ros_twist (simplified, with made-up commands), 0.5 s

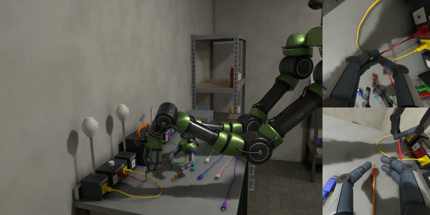R 654 182 56, 35 81 -47, 91 -19 36, 20, tips 0 -19 145, 12 18 146, -12 19 147. L 751 277 83, 12 11 -99, 69 -72 0, 0, tips 0 4 144, 12 -2 146, -12 -2 145. Base. Camera 543 1237 526, 16 -97 -20, -99 -15 -4

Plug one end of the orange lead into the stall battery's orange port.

right_twist: {linear: {x: 0.008, y: -0.004, z: -0.064}, angular: {x: 0.00, y: 0.00, z: 0.00}}
right_gripper: {position: 0.019}
right_thumb: {thumb_x: 0.000, thumb_y: 0.003, thumb_z: 0.000}
right_index: {index_x: 0.000, index_y: -0.003, index_z: 0.000}
right_middle: {middle_x: 0.000, middle_y: -0.005, middle_z: -0.001}
left_twist: {linear: {x: 0.000, y: 0.000, z: 0.000}, angular: {x: 0.00, y: 0.00, z: 0.00}}
left_gripper: {position: 0.000}
left_thumb: {thumb_x: 0.000, thumb_y: 0.000, thumb_z: 0.000}
left_index: {index_x: 0.000, index_y: 0.000, index_z: 0.000}
left_middle: {middle_x: 0.000, middle_y: 0.000, middle_z: 0.000}
cmd_vel: {linear: {x: 0.000, y: 0.000}, angular: {z: 0.000}}
